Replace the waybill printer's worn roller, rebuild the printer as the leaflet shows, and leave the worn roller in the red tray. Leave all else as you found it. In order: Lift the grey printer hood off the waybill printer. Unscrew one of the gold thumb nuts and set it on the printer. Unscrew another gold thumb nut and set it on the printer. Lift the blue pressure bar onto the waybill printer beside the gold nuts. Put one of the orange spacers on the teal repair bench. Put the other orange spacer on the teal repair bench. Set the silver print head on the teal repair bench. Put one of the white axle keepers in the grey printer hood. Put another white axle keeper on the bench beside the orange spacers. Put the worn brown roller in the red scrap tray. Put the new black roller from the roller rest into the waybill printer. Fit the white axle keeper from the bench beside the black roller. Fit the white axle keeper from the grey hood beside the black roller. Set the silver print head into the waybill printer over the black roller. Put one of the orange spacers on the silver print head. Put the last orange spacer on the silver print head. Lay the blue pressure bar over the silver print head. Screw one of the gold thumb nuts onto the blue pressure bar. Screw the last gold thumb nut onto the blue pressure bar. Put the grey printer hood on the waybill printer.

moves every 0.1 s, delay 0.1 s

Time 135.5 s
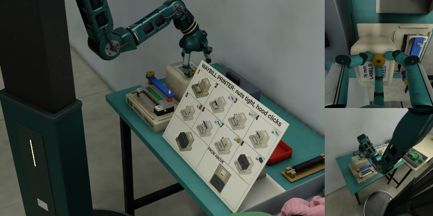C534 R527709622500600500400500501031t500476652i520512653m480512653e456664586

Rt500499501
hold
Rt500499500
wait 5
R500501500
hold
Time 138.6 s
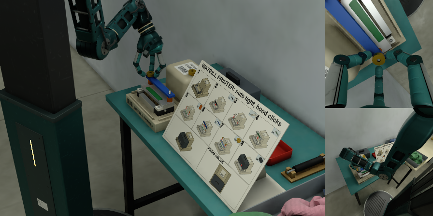C534 R490717634500600500422499562037t500473652i523513653m477513653e446665587

R500501500t500508500i492496500m508496500
R501502500t500512500i489494500m511494500
Rt500506500i495497499m505497499
R500501500500498500500t500507496i489494494m511494494
R500501500500491500500t500517489i476486483m524486483
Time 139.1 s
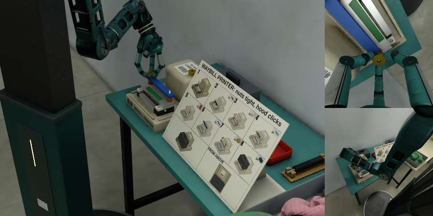C534 R490717634500600500422499562025t500480654i518511654m482510654e446665587

R500501500500480500500t500527482i466480472m534480472
R501500500500465500500i467481474m533481474
R501499499500452500500t500527484
R501499499501446499500
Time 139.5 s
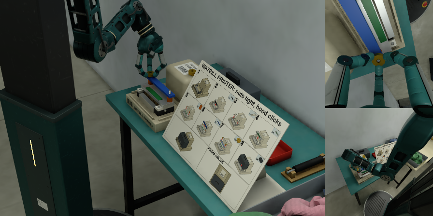C534 R490718634499600500406499535021t500480651i516510651m484509651e444666582

R501499500501446499500t500520489i475485483m525485483
R501499500501448500500t500507497i491495496m509495496
R501499500501452500500t500499500i501500500m499500500
R502499500501481499500t500499500
